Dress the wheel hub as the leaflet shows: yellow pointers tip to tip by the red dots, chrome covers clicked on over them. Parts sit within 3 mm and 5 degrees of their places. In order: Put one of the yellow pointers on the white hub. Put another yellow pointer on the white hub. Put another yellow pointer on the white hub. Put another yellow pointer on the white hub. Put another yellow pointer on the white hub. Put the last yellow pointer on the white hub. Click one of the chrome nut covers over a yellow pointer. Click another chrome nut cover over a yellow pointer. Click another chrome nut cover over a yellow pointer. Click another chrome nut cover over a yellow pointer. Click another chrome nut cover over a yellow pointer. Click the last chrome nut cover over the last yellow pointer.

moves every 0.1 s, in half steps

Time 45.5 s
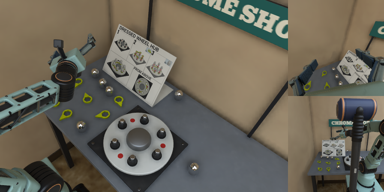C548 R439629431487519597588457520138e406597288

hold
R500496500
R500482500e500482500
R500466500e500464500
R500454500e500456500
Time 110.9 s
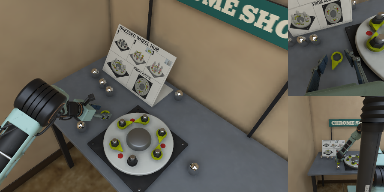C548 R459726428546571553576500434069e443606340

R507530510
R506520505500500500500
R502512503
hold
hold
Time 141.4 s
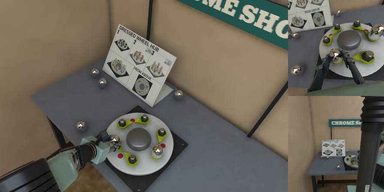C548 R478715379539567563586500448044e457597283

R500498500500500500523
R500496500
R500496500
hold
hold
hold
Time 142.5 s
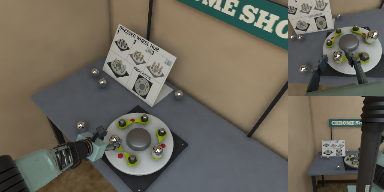C548 R475703377538567564585500448068e448588280

R468432537500502500500
R472456572500504500500
R479484594
R483504602500502500500
R484514603500502500500
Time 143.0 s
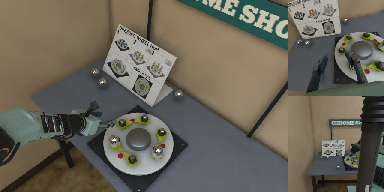C548 R468696399540567562584501446068e436581296

R484518603500504500500
R484518603
R482518605500502500500
R482518605
R478518603500504497500
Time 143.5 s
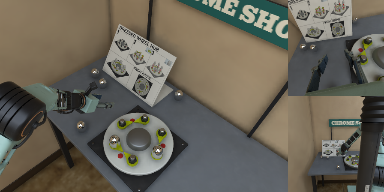C548 R463701427541568561583501444068e440590320

R478518603
R475518602500504500500
R474518601
R470518602502502499500
R464520601502502499500
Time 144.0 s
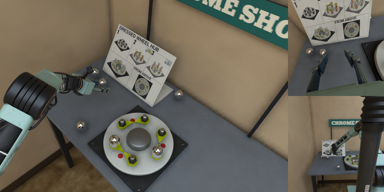C548 R454706455543568560581500441068e437603342

R463520597502502499500
R464522591502504499500
R467526581
R481530557
R498530534
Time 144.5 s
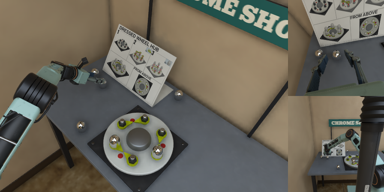C548 R446712475544568559580500439068e430620359

R508522517
R506516508
hold
hold
hold
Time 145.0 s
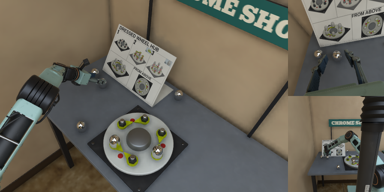C548 R447715477544567559580500440068e430624361

hold
R504518505
R507536510
R511546514
R511544514
